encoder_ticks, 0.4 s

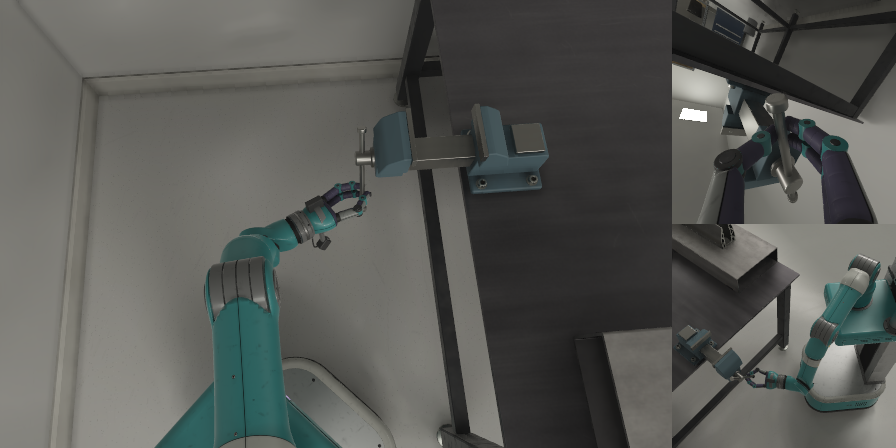R joints -50 96 64 98 -91 -110, 536 249 710, 95 -30 -12, 21 86 -46, 2, tips 0 -10 122, 10 5 122, -10 8 123. Torso joints 526. Camera 249 75 1582, 23 19 -96, 65 -76 1
1474,3146,2774,3165,1012,800,2,0,-10,122,10,5,122,-10,8,123,526

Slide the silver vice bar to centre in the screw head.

1479,3206,2535,3174,1086,1044,0,0,3,116,10,0,120,-10,-1,119,526
